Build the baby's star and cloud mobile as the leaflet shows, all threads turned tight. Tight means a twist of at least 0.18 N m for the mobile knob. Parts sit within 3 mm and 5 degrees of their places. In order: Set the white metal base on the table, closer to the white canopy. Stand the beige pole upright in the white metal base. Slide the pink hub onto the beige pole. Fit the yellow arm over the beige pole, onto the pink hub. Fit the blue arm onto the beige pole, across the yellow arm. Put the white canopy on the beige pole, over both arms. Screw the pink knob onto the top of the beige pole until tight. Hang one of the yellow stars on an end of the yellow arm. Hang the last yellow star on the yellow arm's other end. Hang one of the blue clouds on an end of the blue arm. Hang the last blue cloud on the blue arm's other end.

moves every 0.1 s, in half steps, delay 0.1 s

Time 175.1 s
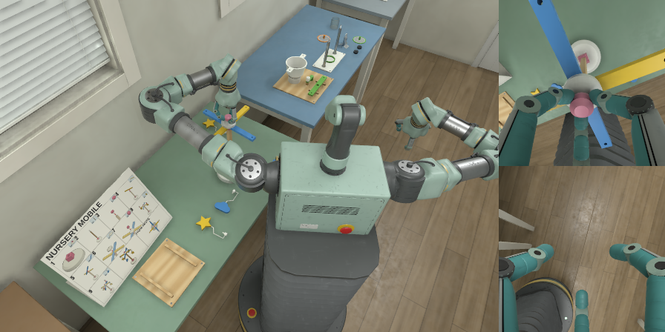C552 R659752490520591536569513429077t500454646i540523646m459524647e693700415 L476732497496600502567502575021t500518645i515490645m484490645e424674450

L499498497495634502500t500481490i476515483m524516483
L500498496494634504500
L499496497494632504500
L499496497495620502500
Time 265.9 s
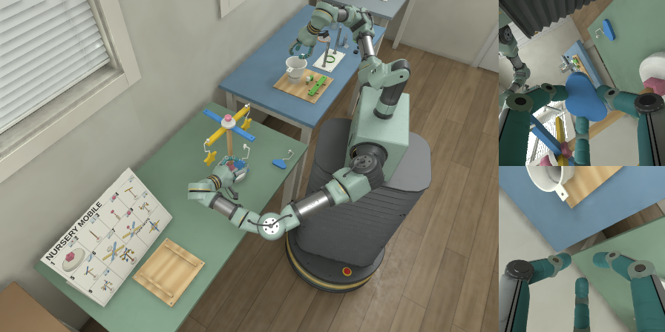C552 R551724594469591528481523405032t500476646i521512646m479512646e622698615 L488764464560525576486597479037t500529646i523488645m478488645e516756389

L529466532531502480500
L533474538523500485500
L536482541514500490500m514514492
L536490541
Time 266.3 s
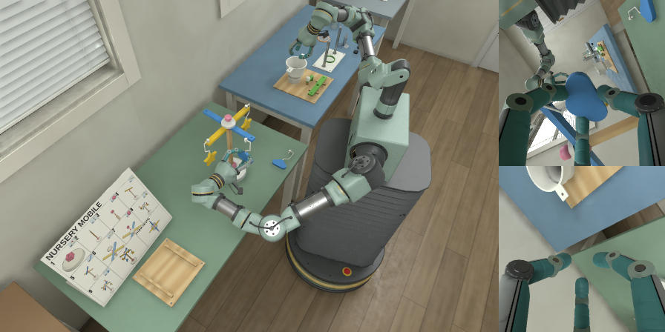C552 R551724594469591528481523405032t500476646i521512646m479512646e622698615 L493758470563504578497600497037t500529646i523488645m478488645e518763392

L529496532
L521498523
L513498511
Li486513493
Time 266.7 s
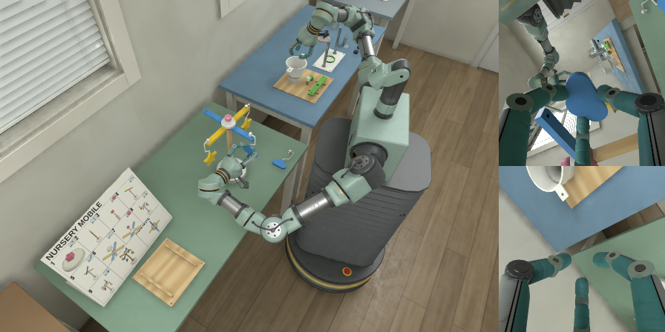C552 R551724594469591528481523405032t500476646i521512646m479512646e622698615 L497758476563502578499600498037t500529646i523488645m477489645e519766393

hold
hold
L503500499501500503500
L503502499
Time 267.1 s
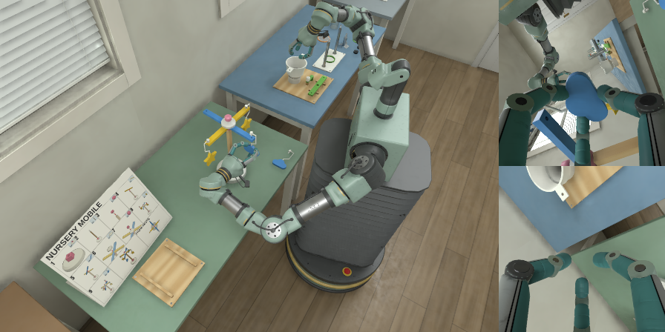C552 R551724594469591528481523405032t500476646i521512646m479512646e622698615 L497758476563502578499600499037t500529646i523488645m477489645e519766393

L503506499
L503508499501502503500
L503512499i487514493m513514493
L503514499
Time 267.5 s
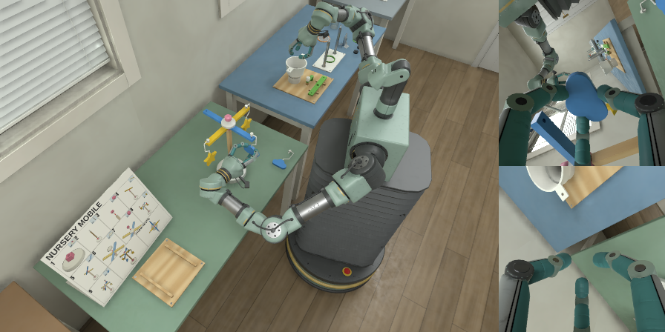C552 R551724594469591528481523405032t500476646i521512646m479512646e622698615 L497760476563502577497600499038t500529646i523488646m477489645e519766393

L504514500
L504512500e502512507
L503508499
hold
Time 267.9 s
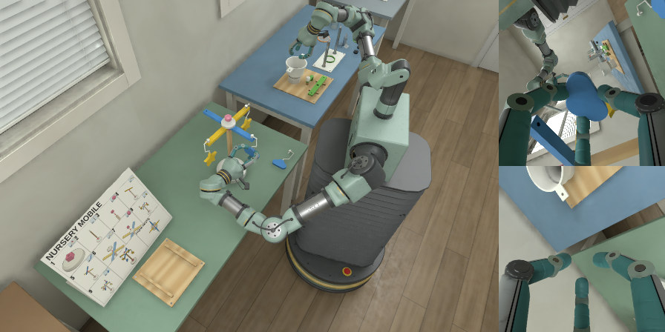C552 R551724594469591528481523405032t500476646i521512646m479512646e622698615 L498762476563502577497600499038t500529646i523488646m477489645e520768393

hold
hold
Rt500495500i504503500m496502500 Lt500486495i490509495m510509495
Rt500486500i511507500m488507500 Lt500495499i497504499m503504499
Rt500484500i513508500m486508500 Lt500501500i501500500m499500500
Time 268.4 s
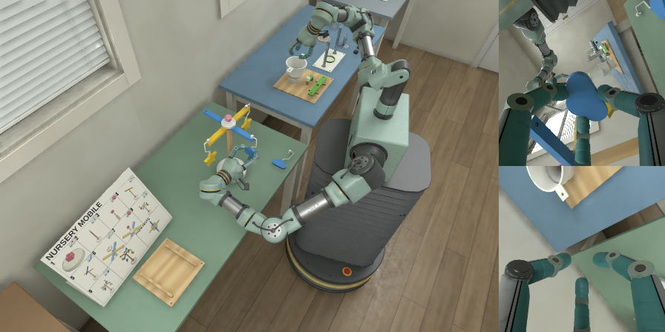C552 R551724594469591528481523405036t500474646i523513646m477513646e622698615 L497762476563502577497600499038t500530646i523488646m477489645e520768394

Lt500502500i502499500m498499500
Rt500495500 Lt500503500i503498500m497499500
Rm498501500 Lt500503500i503498500m496498500
Lt500509499i509494500m490494500
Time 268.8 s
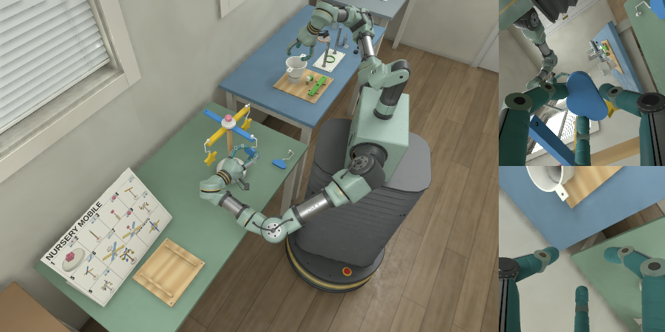C552 R551724594469591528481523405064t500460646i534520646m465520646e622698615 L497762476563502577497600499044t500533647i526487646m475488646e520768394

Lt500506500m491493501
Li506495501
hold
R501496498
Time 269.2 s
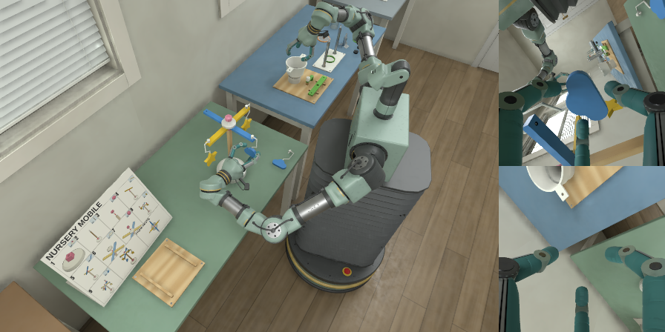C552 R551724594469591528481523405064t500460646i535520646m465520646e622698615 L497762476563502577497600499062t500540647i534481646m466481647e520768394

R493490497501496498500
R481482493503490497500
R464476487507478494500 L496496492
R450474479509468493500 L488496481
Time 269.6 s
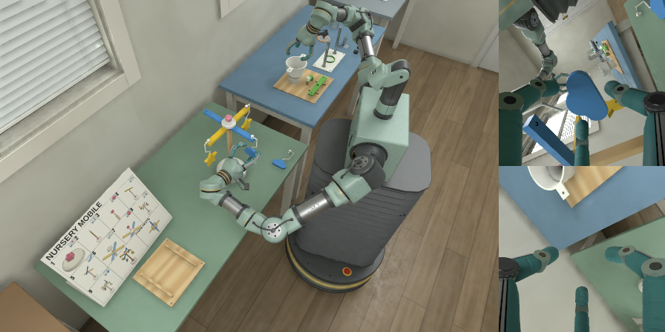C552 R549722594469591528484524404064t500460646i535520646m465520646e619696614 L498762476563502577497600499063t500540647i534480647m466481647e520768394

R447478472510458491500 L475496463
R448484468510454491500 L466496449497498501500
R456490464511454493500 L464492442493496506500
R462494464510454495500 L471488440487494512500
